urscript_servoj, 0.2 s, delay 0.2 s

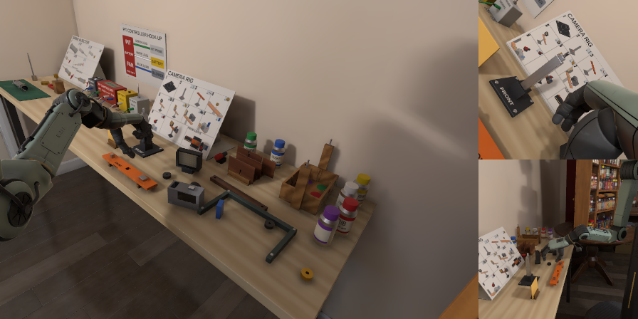R joints -87 2 104 -37 -65 27, 225 526 902, 36 9 -93, 48 84 27, 60, tips 19 17 149, 31 96 150, 8 95 150, -13 49 79. Torso joints 719. Base. Camera 405 -323 1354, 18 85 -50, 98 -15 11
servoj([-1.5227, 0.0407, 1.8103, -0.6495, -1.1381, 0.4671])
rq_move(122)
set_thumb([0.019, 0.017, 0.149])
set_index([0.031, 0.096, 0.150])
set_middle([0.008, 0.095, 0.150])
set_ring([-0.013, 0.049, 0.079])
set_torso([0.719])
set_base([0.000, 0.000, 0.0000])

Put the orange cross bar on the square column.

servoj([-1.4983, 0.0777, 1.8304, -0.4522, -1.3904, 0.6701])
rq_move(121)
set_thumb([0.019, 0.016, 0.149])
set_middle([0.009, 0.096, 0.150])
